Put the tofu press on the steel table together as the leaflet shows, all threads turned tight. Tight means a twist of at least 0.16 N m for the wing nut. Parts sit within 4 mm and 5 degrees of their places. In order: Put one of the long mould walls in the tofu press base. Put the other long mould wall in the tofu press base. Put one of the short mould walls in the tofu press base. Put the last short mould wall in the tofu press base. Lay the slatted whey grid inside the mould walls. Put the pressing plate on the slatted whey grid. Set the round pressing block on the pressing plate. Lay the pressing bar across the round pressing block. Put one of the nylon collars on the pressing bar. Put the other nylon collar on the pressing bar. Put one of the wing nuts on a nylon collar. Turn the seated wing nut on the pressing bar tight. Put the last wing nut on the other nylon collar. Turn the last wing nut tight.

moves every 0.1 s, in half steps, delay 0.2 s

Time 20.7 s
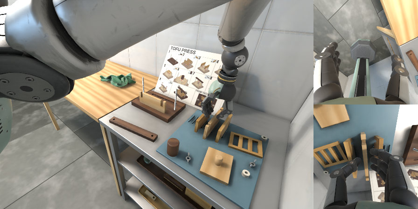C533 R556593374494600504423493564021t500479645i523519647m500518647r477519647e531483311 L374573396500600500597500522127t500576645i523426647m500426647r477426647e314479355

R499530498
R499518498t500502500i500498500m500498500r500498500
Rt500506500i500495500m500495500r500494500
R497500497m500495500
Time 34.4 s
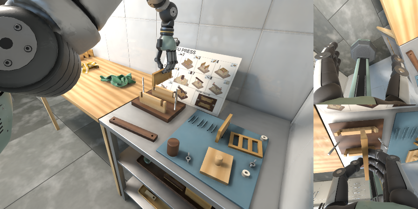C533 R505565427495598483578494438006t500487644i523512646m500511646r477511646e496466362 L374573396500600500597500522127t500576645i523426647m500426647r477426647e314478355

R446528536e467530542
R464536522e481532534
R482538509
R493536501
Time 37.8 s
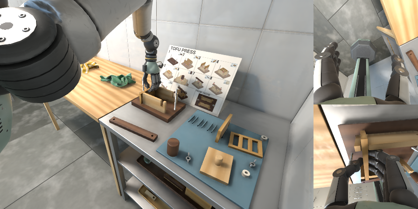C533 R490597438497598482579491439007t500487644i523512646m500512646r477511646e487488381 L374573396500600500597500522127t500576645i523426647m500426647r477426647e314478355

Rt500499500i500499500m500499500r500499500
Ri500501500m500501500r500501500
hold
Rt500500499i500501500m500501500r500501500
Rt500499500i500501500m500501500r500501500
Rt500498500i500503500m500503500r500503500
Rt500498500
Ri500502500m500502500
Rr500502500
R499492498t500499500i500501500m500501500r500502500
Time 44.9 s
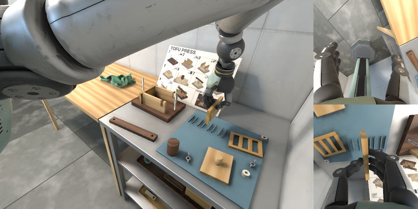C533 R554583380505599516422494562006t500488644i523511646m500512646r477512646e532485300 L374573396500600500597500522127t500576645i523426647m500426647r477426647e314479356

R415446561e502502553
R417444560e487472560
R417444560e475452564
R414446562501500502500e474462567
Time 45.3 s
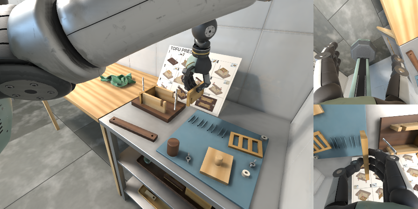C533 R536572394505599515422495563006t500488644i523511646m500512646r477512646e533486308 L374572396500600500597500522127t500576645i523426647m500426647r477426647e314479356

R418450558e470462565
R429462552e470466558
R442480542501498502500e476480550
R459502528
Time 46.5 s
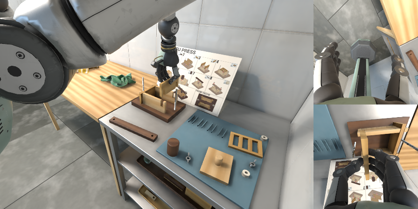C533 R512575413505599515422494562006t500488644i523511646m500512646r477512646e526480333 L374573396500600500597500522127t500576645i523426647m500426647r477426647e314479355

R499506496
hold
hold
hold
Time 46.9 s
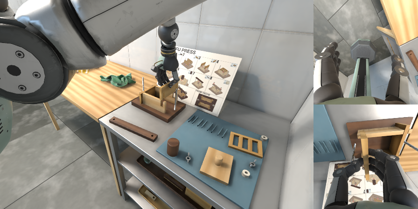C533 R512579413505599515422494562006t500488644i523511646m500512646r477512646e527482334 L374573396500600500597500522127t500576645i523426647m500426647r477426647e314479355

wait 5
R497500497501500502500
R497506497503500503500
R499512498505500503500r500486493
R500518497505500503500
R497524497504498505500
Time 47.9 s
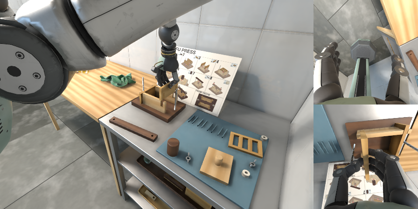C533 R511580413503599516422492562006t500488644i523511646m500512646r477512646e527483333 L374573396500600500597500522127t500576645i523426647m500426647r477426647e314479355

R499530496
R497530497
R497528497
R497520497
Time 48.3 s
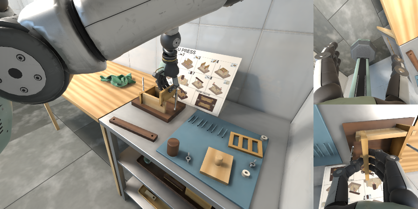C533 R512586413501598519422489561006t500488644i523511646m500512646r477511646e529487332 L374572396500600500597500522127t500576645i523426647m500426647r477426647e314479355

R499518496
R499520496
R499524496
R500526497
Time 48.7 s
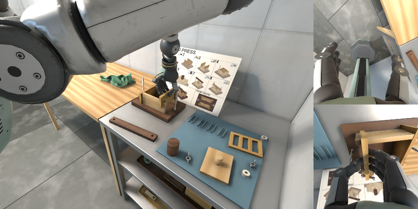C533 R511591413501598518422489561006t500488644i523511646m500512646r477511646e530491333 L374573396500600500597500522127t500576645i523426647m500426647r477426647e314479355

R499524498
R497516497
R499508496
hold
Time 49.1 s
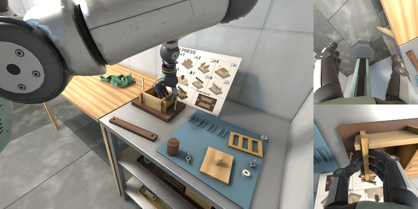C533 R511597413501598518422489561006t500488644i523511646m500512646r477511646e531495335 L374573396500600500597500522127t500576645i523426647m500426647r477426647e314479355

hold
Rt500522489i500485493r500486494
hold
Rt500517492i500489495m500491497r500490496
Rt500506498i500496499m500497499r500496499
Rt500499500i500501500m500501500r500501500
hold
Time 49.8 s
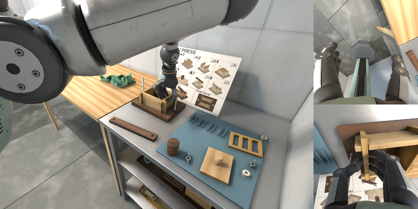C533 R511598413501598519422489561006t500488644i523511646m500512646r477511646e531495335 L374573396500600500597500522127t500576645i523426647m500426647r477426647e314479355

Ri500501500m500501500
Rt500500499i500501500m500501500r500501500
Rt500498500i500503500m500503500r500502500
Rr500503500
Rt500498500
Rt500498500i500502500
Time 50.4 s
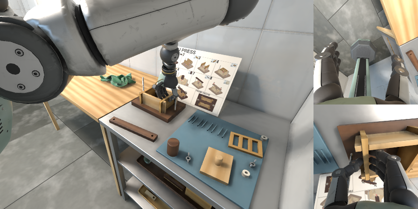C533 R511598413501598519422489561011t500485644i523514647m500514646r477514646e531495335 L374573396500600500597500522127t500576645i523426647m500426647r477426647e314479355

Rt500498500
R499488496t500498500m500501500r500501500
R499474496i500501500
R497454497t500498501e493470495
R497438497
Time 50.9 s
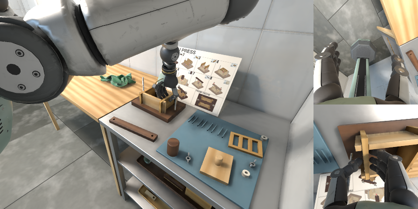C533 R511597413501598519422489561017t500482644i523517647m500517646r477517646e531495335 L374573396500600500597500522127t500576645i523426647m500426647r477426647e314479355

R500420497
R503412495t500499500i500501500m500501500r500501500
R513420487
R524438476497498500500t500498500i500502500m500502500r500502500
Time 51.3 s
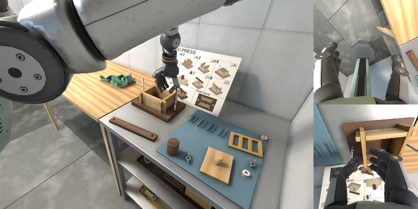C533 R512583413501598519422489561019t500481645i523517647m500517646r477517646e529487332 L374573396500600500597500522127t500576645i523426647m500426647r477426647e314479355

R544466462496496498500m500502500r500502500
R561490451496496498500t500498500i500502500r500502500
R575514440494496499500t500497500i500503500m500503500r500503500e500484459
R582528433494494499500t500498500i500502500r500502500
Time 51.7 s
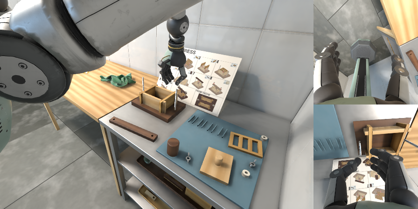C533 R519572407501599517421491560022t500479645i523519647m500519646r477519646e528480325 L374573396500600500597500522127t500576645i523426647m500426647r477426647e314479356

R587532430493494498500t500496500i500504500m500504500r500504500
R587532430493494498500t500498500i500501500m500502500r500502500
R587534430492494499500t500495500i500504500m500504500r500504500
R586532431493494498500t500498500i500501500m500501500r500501500
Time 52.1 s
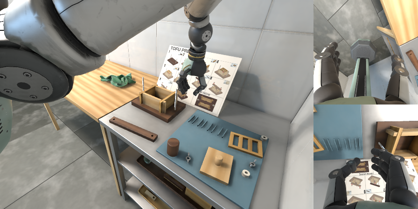C533 R537578393501599513418493557028t500477645i523522647m500522646r477522646e528477315 L374572396500600500597500522127t500576645i523426647m500426647r477426647e314479355

R586534431493494498500t500495500i500505500m500504500r500504500
R586532431494494499500t500499500i500502500m500502500r500502500
R589534428493494501500t500496500i500505500m500505500r500505500
R587534430493494498500t500499500i500501500m500502500r500502500
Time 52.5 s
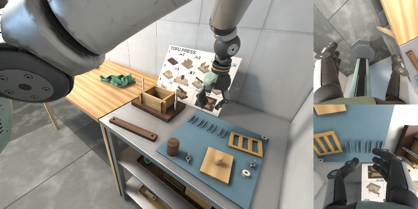C533 R553585380501600508416496554033t500474645i523524647m500524646r477524647e529477311 L374573396500600500597500522127t500576645i523426647m500426647r477426647e314479355

R586534431493494498500t500495500i500504500m500504500r500504500
R580534433493494498500t500498500i500501500m500501500r500501500
R569538442494494499500t500495500i500504500m500504500r500504500
R553540454497496500500t500499500i500501500m500501500r500501500
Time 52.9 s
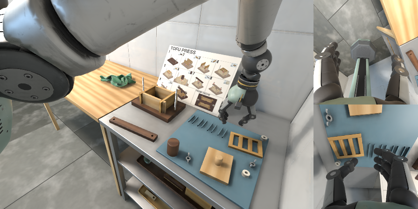C533 R575594363500600503413499550041t500470645i523528647m500529646r477529647e530479312 L374573396500600500597500522127t500576645i523426647m500426647r477426647e314479355

R534538470497498500500t500496500i500504500m500504500r500504500
R517532483t500496500i500504500m500504500r500504500
R507522492
R500514497r500502500
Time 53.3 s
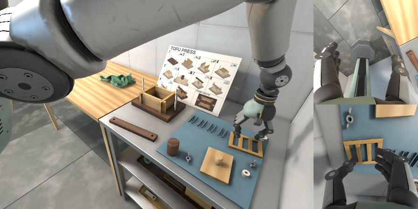C533 R585603355499600500412500547046t500467645i523531647m500531646r477531647e533486315 L374572396500600500597500522127t500576645i523426647m500426647r477426647e314479355

hold
R497500497
hold
hold
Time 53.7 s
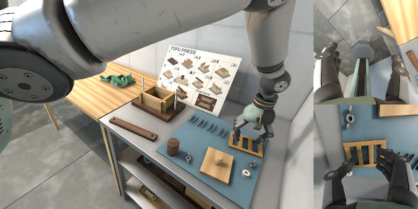C533 R586606355500600500412500547052t500465645i523534647m500534646r477534647e533489316 L374573396500600500597500522127t500576645i523426647m500426647r477426647e314479355

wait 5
R500506500
R501516502
R501526502
R500528500
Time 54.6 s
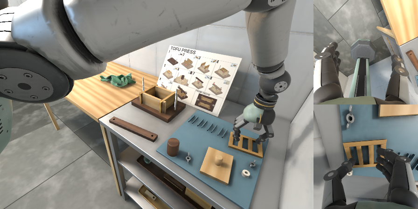C533 R586606355500600500412500547052t500464645i523534647m500534646r477534647e534489316 L374572396500600500597500522127t500576645i523426647m500426647r477426647e314479355

R497524500
R499516498t500502500i500498500m500499500r500498500
R497508497t500505500i500495500m500495500r500495500
Rt500505500
